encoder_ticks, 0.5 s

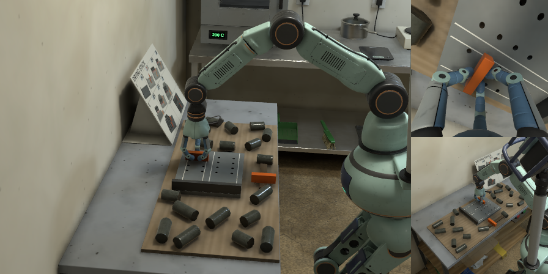R joints 1 46 81 -6 46 -87, 571 -26 52, -1 -7 -100, 0 100 -7, 19, tips 0 -20 146, 13 9 144, -13 9 144. Torso joints 279. Base. Camera 374 1714 993, 9 -89 -44, -99 -10 2
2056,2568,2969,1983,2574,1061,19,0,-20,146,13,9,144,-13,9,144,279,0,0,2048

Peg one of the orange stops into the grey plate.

2056,2573,2969,1983,2568,1062,4,0,-14,143,9,5,142,-9,5,142,279,0,0,2048
